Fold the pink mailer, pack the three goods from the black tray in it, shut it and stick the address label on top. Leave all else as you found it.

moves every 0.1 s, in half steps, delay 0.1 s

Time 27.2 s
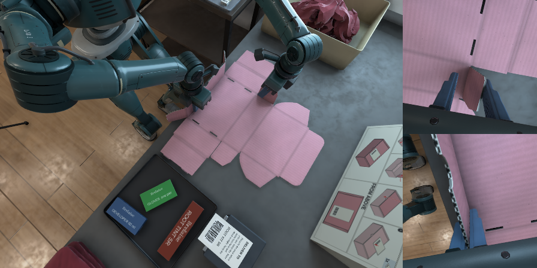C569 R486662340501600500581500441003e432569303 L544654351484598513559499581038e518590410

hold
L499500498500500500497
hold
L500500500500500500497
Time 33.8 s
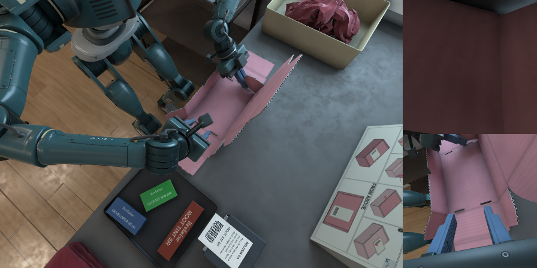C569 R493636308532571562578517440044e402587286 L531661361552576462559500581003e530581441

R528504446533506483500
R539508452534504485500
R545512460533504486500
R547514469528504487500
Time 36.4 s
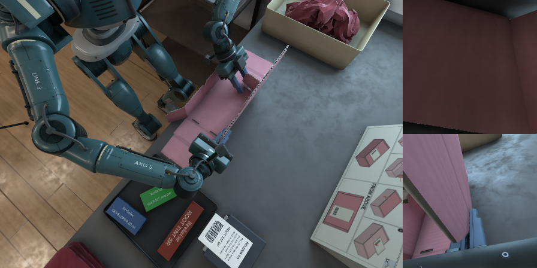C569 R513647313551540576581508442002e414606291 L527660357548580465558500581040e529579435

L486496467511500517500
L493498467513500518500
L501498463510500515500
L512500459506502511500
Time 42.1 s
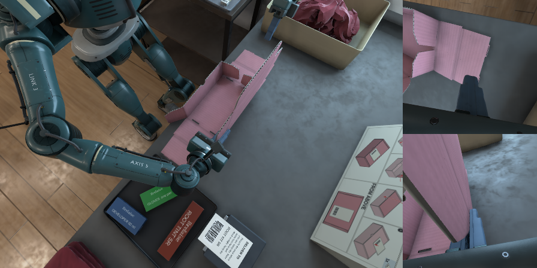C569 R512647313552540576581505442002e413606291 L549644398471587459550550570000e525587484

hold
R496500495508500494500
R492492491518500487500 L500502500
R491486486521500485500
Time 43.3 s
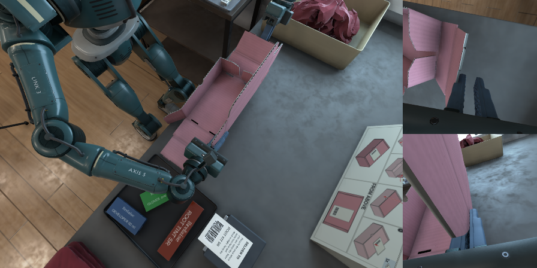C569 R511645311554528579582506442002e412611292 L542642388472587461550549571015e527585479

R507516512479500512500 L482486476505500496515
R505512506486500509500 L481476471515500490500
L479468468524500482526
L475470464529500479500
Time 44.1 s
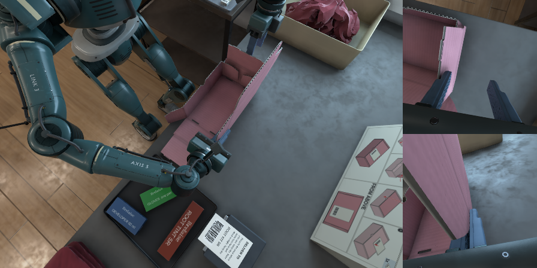C569 R513647313552539576581506442002e413607291 L533633375492599490557513581062e530573457

L478522467517500489500e492484434
L479528468508500494500
L479528468
L481534471
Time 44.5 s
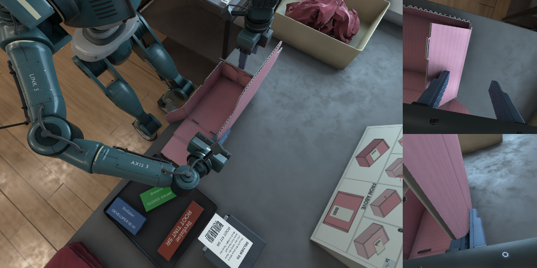C569 R513647313552539576581505442002e414607291 L527637367501600500558500582064e528569441

R500508500 L485540476
R498508501494500499500 L490542485
R497508503493500498500 L496542493
R497508503492500496500 L500540500
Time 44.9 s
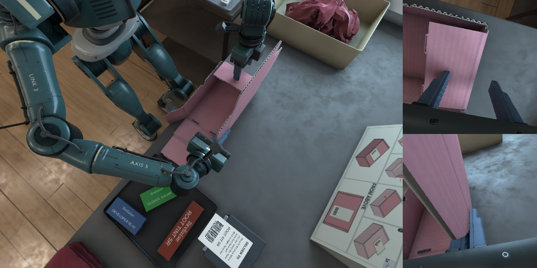C569 R512647313552539576581504442002e413607291 L525645364501600500558500582064e528573438

R497508503493500498500 L504538502499500498489
R498508501494500499500 L507540496493500488500e501506502
L512546490485500476481e501502504
L515544487480500470500e501502504
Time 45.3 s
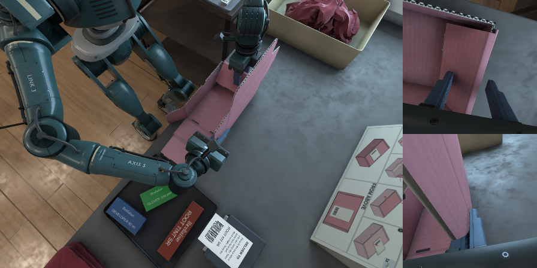C569 R512647314554539575581501442002e411607291 L525653363506600495558500582049e528576437

L517540489479500468487
L515526490479500468500
L515510490480500470487
L518498493480500473500
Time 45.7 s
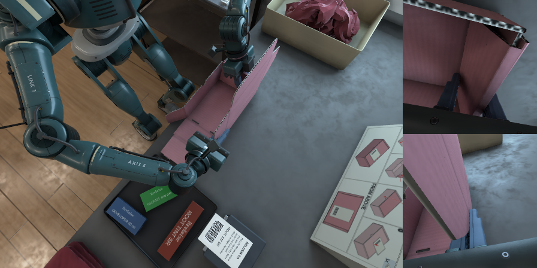C569 R512647314554539575581501442002e411607291 L529659360531592478558500581026e529576438

L517494496481500474490
L519492497485498476490
L514492499489498481491e501494504
L509490498494500489493
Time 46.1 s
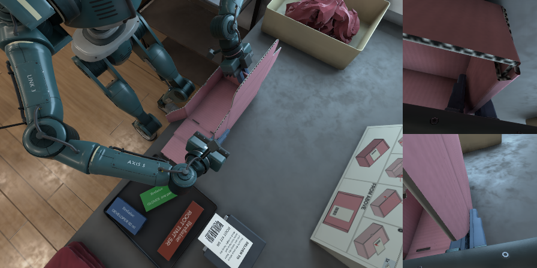C569 R512647313554539574581501441002e411607291 L532658360545583467558501581010e529576441

L506490498499500496495
L505492496500498497495
L503494497
L503494497
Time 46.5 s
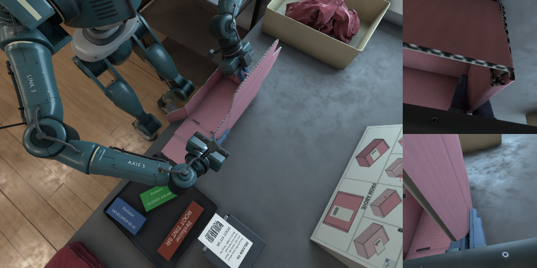C569 R512647313554539575581501441002e411607291 L532657360546583467559500581009e529576441

hold
L503496497499498498509
L503504497
L503512497
L502520499
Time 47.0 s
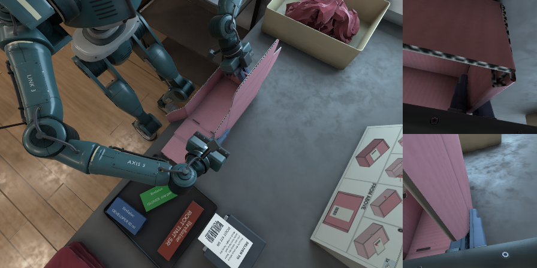C569 R512647313554540574581500441002e411607291 L532658360546582466559500581010e529576441

L502526499
L502528499
L501526502503498500510
L503528503506498495500
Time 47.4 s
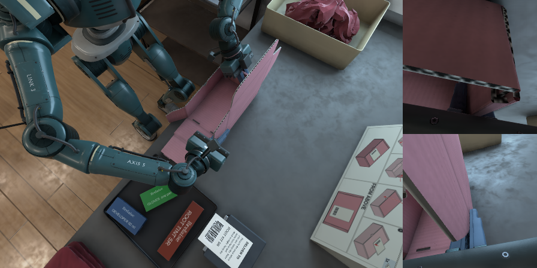C569 R512647313554540574581500441002e411607291 L532660360546582466559500581013e530578440

L505524506511498491500
L503512503508498494500
L500496500500496500525
R498508501498498501500 L497490500503496510500e497486500
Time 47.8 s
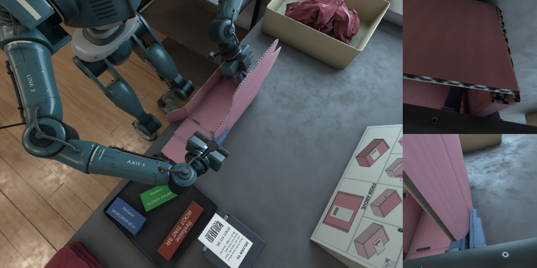C569 R512647313554540574581500441002e411607290 L532660361547583470559496581029e529577439

L494486502511498519500e495476497
L491488505515500524500
L491486505516498526500
L489488506517498527500
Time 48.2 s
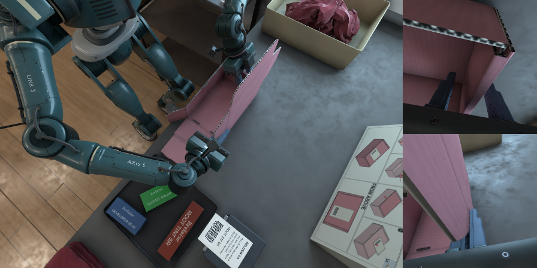C569 R512647314554540574581500441002e411607291 L531658361534591478558498581045e529574439

L489488506517500527500
L489488506517500527500
L489488506517498527500
L489488506516498528500
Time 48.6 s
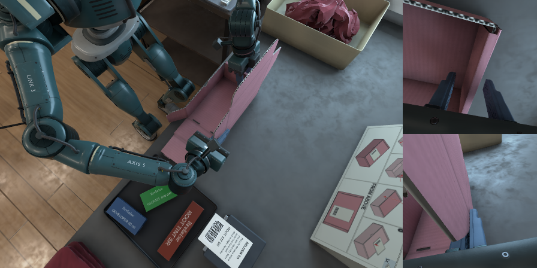C569 R512647314554540574581500441002e411607291 L528654363513599493558499582045e528574438

L489488506515500527500
L493490504511500517500
L497498500
hold
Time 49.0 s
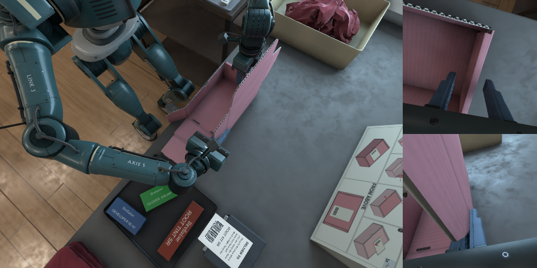C569 R512647314554540574581500441002e411607291 L527652364500600500558500582045e528576436

hold
R498508501498498501537 L511506494500502500479
L520512486500504500460e497504487
L524516482500502500460
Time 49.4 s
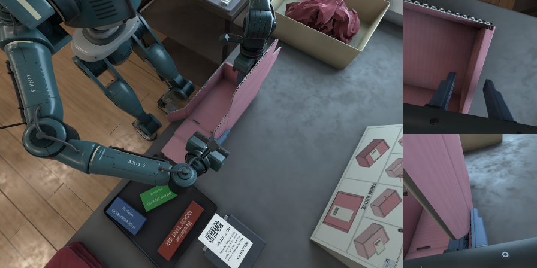C569 R512648314553540575581500442010e411607291 L528653363500600500559500581041e528576435

R497500497498500501500 L523512484500500500464
R478510477492502506500 L515508490
R457520455485502510500
R447524442482502512500e469472484 L502500499499500498500
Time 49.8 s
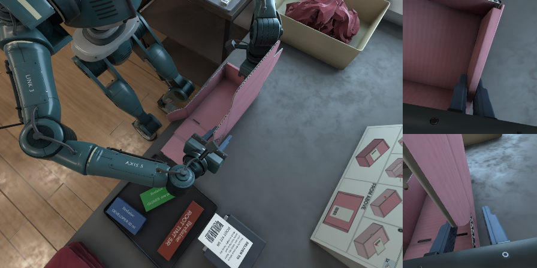C569 R509650310552545572581500441039e410606290 L532656360499600500559500581010e528578432

R446524451480502514500
R448518484474504506500
R451510520469508497500
R461506538466506494500
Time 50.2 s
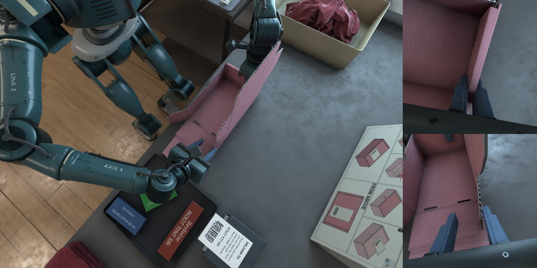C569 R496654305552562559578492438040e396599285 L532656360499600500560500580009e528578432

R474504540468502493500
R485506538468500493500
R491506536466498494500
R498504533466494494500
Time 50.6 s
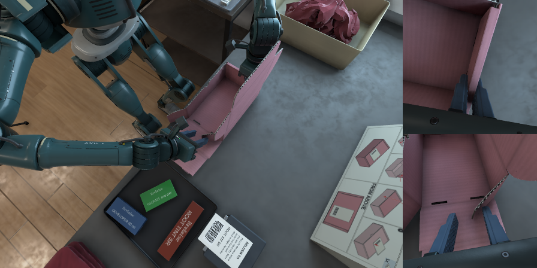C569 R492655312556570543577475441039e390593284 L532655360500600500560500580009e528578432

R503504532465492495500
R507504528465492495500
R512504524468492496500
R515504521468490496500e540474508
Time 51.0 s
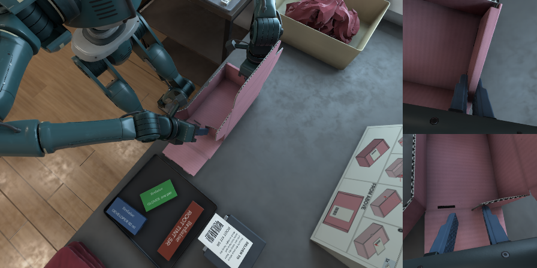C569 R493656318557577527578458454039e393584285 L532655360500600500559500581009e528578432

R515504518466490497500e538482508
R518502516466490500500
R523502512466488500500
R525502508467488498500
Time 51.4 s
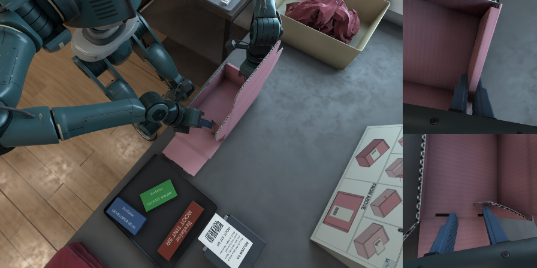C569 R497657322557581509581446475039e405579287 L532655360500600500559500581009e528578432

R525502505467488498500
R528500503466486500500
R534504498467486501500
R538508492467486501500
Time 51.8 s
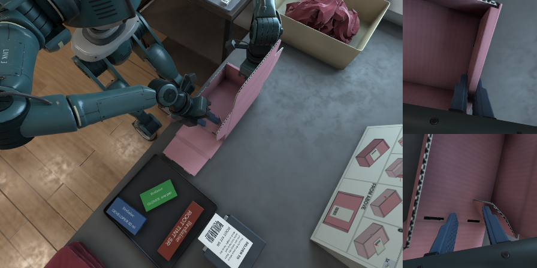C569 R502656323556583496583444497039e414576291 L532655360500600500559500581009e528578432

R534506490469484500500
R514484498478480505500e522470518
R494458508489476512461e499446514
R476436518494474515500
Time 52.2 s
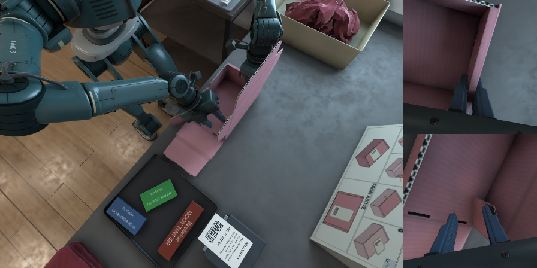C569 R506653323553584491584449517039e419573294 L532656360500600500559500581009e528578432

R463438521495474519500 L498500501
R453450521497474521500
R441462520497472521500
R433476519497472521500
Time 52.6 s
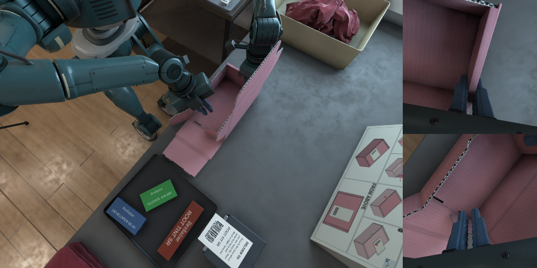C569 R497641327542591497585462535003e414561296 L532655360500600500559500581009e528578432

R427488519495472522500
R423494520495472522500
R424496519497472521500e471488496
R427510516497472521500e479492497
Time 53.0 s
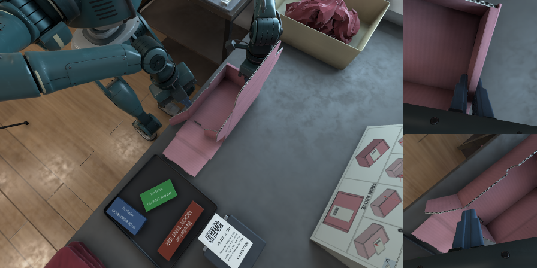C569 R481638331527596501581477554000e407558294 L532655360500600500559500581009e528578432

R436528514497472521500
R455550509495474522500
R475564505495474522500
R490572500497472521500
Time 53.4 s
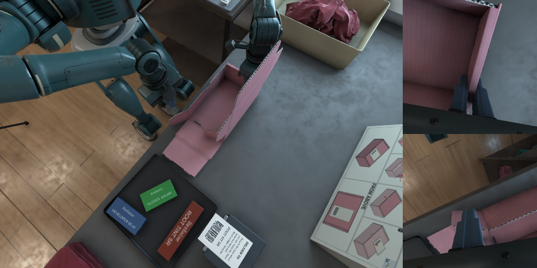C569 R469646334511599501570491571000e406559293 L532655360500600500559500581009e528578432

R495568494497474518500
R499542467497484513500e515540493
R508514441e480532483
R528502433
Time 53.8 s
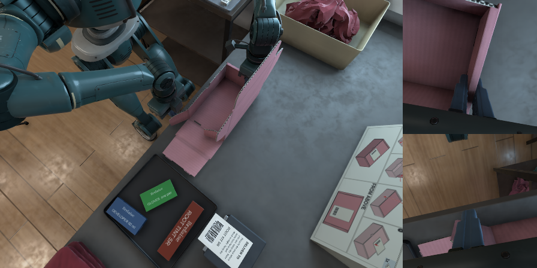C569 R469657327500600500559500581000e412568292 L532655360500600500559500581009e528578432

R546500443
R563500463
R571500485
R572500508
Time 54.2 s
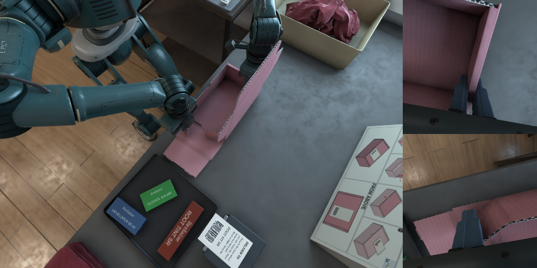C569 R481657319500600501559500581000e417572293 L532655360500600500558500581009e528578432

R567500530
R552500550499500498500
R534498566e548492533
R509498570
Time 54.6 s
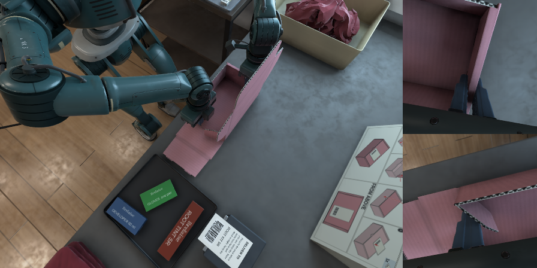C569 R493657329500600500559500581000e429573300 L532655360500600500559500580009e528578432

R492500569
R489500543
R496500508
R503500463
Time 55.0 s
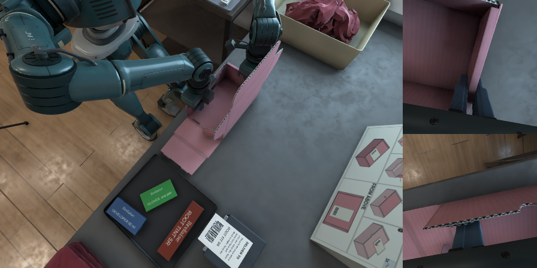C569 R491657338500600500559500581000e432571303 L532656360500600500560500580009e528578432

R504498427
R490492412505500496500
R475484414511500491500
R469476419518500487500
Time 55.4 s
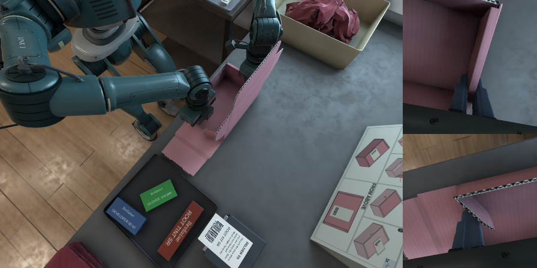C569 R490656323502600503559497581000e426573298 L532656360500600500559500581009e528578432

R469472422523500484500
R469472422524500482500e405516464
R467472423524500482500e413518473
R463472430524500482500e414520481
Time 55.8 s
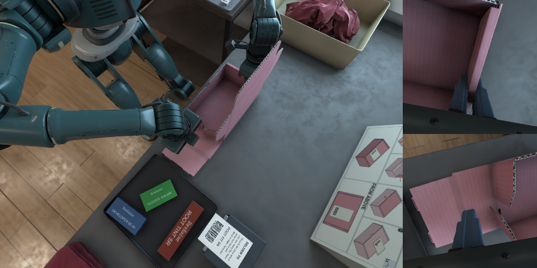C569 R483649304516596522557473578000e401577287 L532655360500600500559500581009e528578432

R455474430524500482500
R449472433524500482500
R450474440523500484500
R468484464512500490500
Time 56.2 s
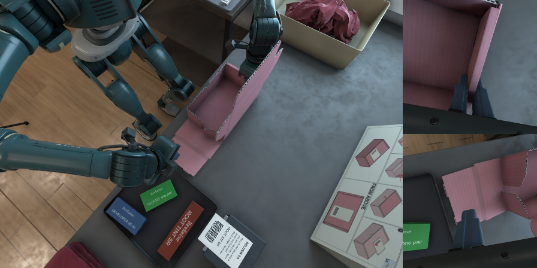C569 R472643289528588539552452571000e384582285 L532655360500600500559500581009e528578432

hold
R501500502500500500500
R501500502
L500500500498500501500
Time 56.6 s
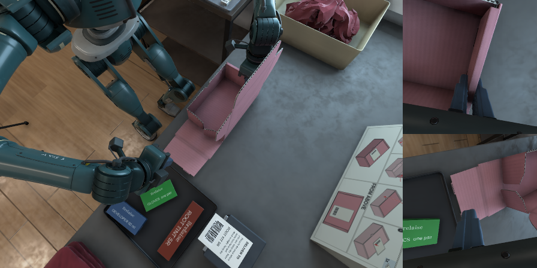C569 R471642288530587540551450570000e382583285 L532655360500600500559500581009e528578432

R503502497 L503500503489500506500
R505504496 L505500506482500513500
R507504496 L506500508477500516500
R510504500 L505500506476500518500
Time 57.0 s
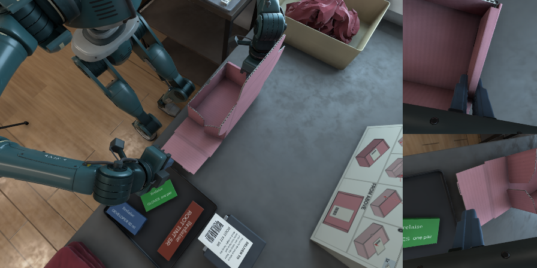C569 R472643287530587540551450570000e383583285 L533655361492599489558514580009e530581440

R521502522 L505502506476500518500
R532498541500500500515 L504502505479500515500
R529492541498500501500 L501500502495500504500e500498510
R521490529 L496500495512500490500
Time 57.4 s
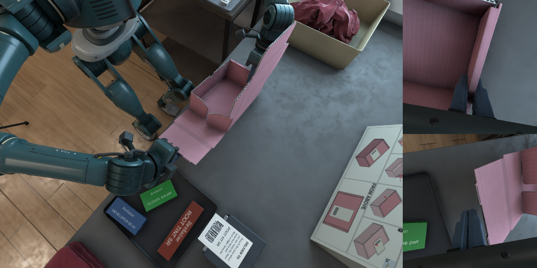C569 R477643293530587540551450570004e386583285 L534656362482595476556530577009e531585447

R518490524498500501500 L492500491522500482500
R519492526 L491500486522500482500
R520488525497500503500e518484503 L494500489522500482500
R519486523495500504515e522476505 L494500492520500483500
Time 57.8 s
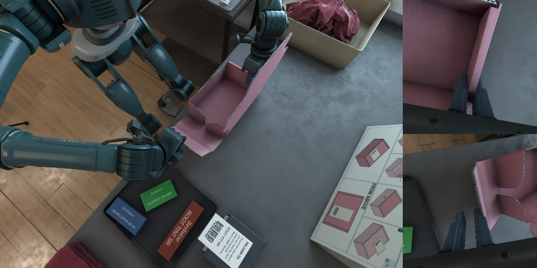C569 R480641298528588539552452570014e390581285 L533655361494599492559510580009e530580439

R522476526486500509500e533464509 L497500497515500490500
R524468532476500518526e551456515
R527466535471500521500e565450522
R527472535471500521522
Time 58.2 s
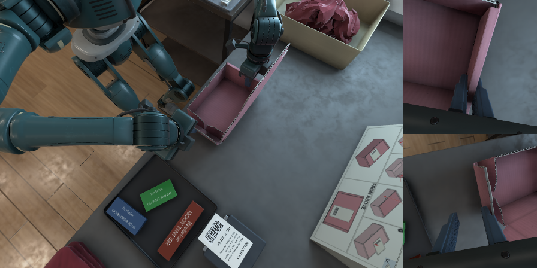C569 R485635305520594527556467576040e398574287 L532655360499600499559501581009e528579433

R525478534471500521500
R524486532471500521511
R524504532476500518500
R524522532483500511500
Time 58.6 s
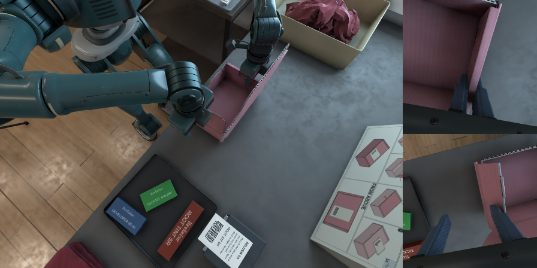C569 R491632313503600504559496580063e417563296 L532655360499600500559500581009e528578432

R524528532492500506500 L499500498
R523528531
R519534526
R517540520e525512511
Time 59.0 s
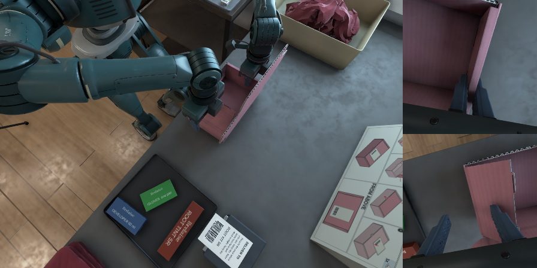C569 R496637319500600500559500580063e424564299 L532655360500600500559500581009e528578432

R511542514
R505542506
R500540500
R498536494499500498489
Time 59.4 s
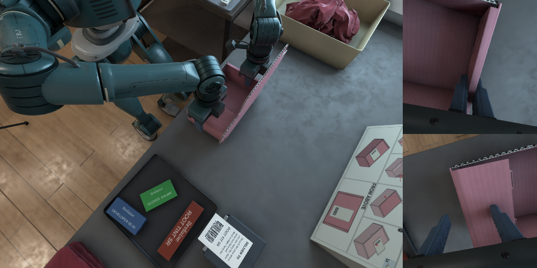C569 R498646321500600500559500580063e428567301 L532655360500600500559500581009e528578432

R505538493490500488500
R512544493481500477481
R518544493479500471500 L501500502502502499500
R516540492477500469487
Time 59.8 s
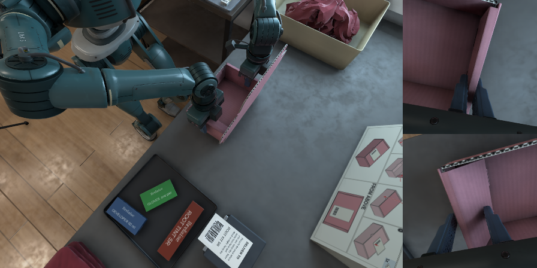C569 R499654320512599491559500580041e428569300 L532655360499600500559501581009e528578432

R515524490477500469500e500502500
R512508490479500471487e492506494
R510498487480500473500e487514487
R508496485481500474490e489522486
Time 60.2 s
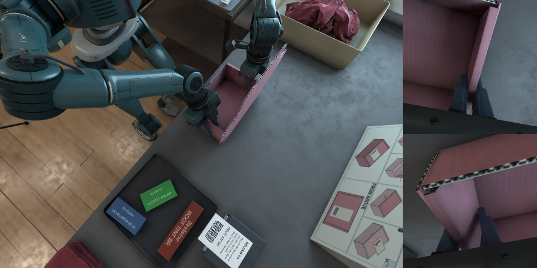C569 R502658318533591476559500581025e427570299 L532655360500600500559500581009e528578432

R509494482482502478490e491516489
R506492485486502483490
R504492489491502489492
R502492493495502497494
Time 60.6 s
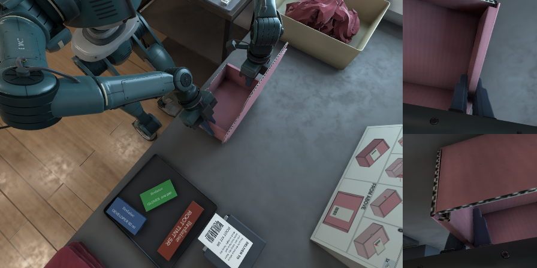C569 R503657316546583468559499581009e424573297 L533655360501600500558500581009e528578432

R503492495496502498495
R505494496497504500495
R505496496499504498500
hold
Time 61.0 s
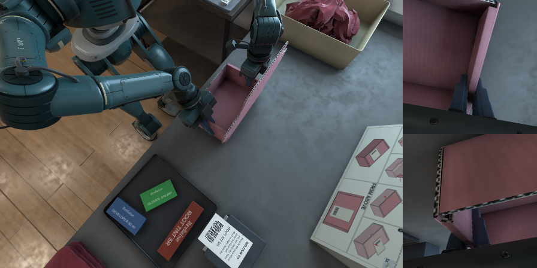C569 R503656316546582467558500581009e424572297 L533655360501600499558500581009e528578432

hold
R503506497499504498509
R502514496
R502520496
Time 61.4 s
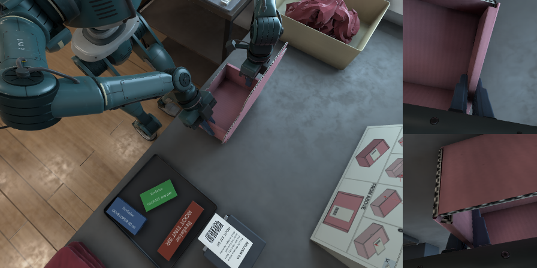C569 R503657316547582467558499581010e424573296 L533655360500600500558500582009e528578432

R500526497
R500526497
R497526497498502504510
R495528494492504506500
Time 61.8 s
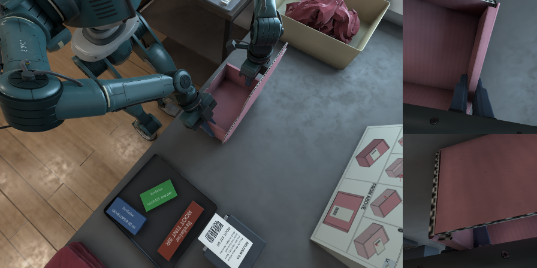C569 R503659315547582467558499581019e425575296 L533655360500600501558499582009e528578432

R495524491488502507500
R498510494493502504500
R500492497500502500525
R497478500508502506500
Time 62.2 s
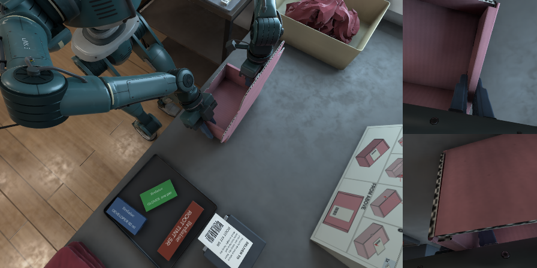C569 R503659315543583465559504581024e427574298 L533655360500600500558500582009e528578432

R494470502514502517500
R494464505518502522500
R492466506519502523500
R491466508520502525500
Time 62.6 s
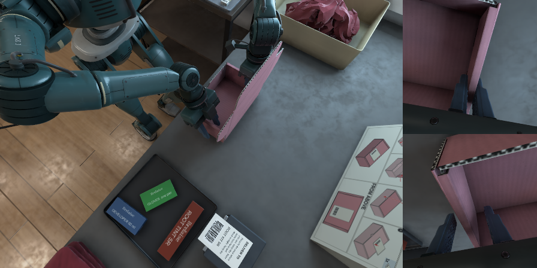C569 R501652316529592476559502580045e424569298 L532655360500600500559500580009e528578432

R492466509520500525500
R492466509520500525500
R491464508520500525500
R491464508520500525500
